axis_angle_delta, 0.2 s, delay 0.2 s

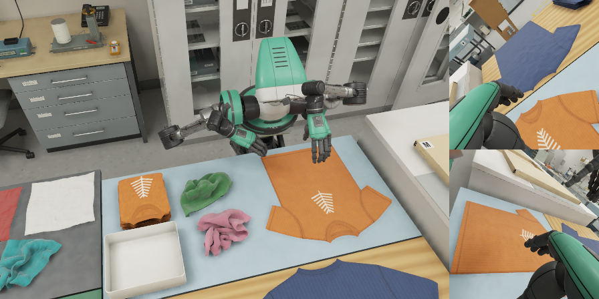R 401 -172 981, -6 26 -96, 44 87 20, 96, tips 15 -12 123, 21 106 124, 4 106 125, -13 107 122, -28 104 102. L 571 4 1116, 0 0 -100, -100 0 0, 96, tips 15 12 123, 21 -106 124, 4 -106 125, -13 -107 122, -28 -104 102. Base. Camera 1444 -477 2077, -69 13 -71, 19 98 -1

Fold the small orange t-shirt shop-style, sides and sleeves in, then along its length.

right position: -2.0 3.4 -0.5; rotation: -0.42 -0.03 0.91 8.2
left position: 0.0 0.0 0.1; rotation: -0.33 -0.90 -0.28 0.1
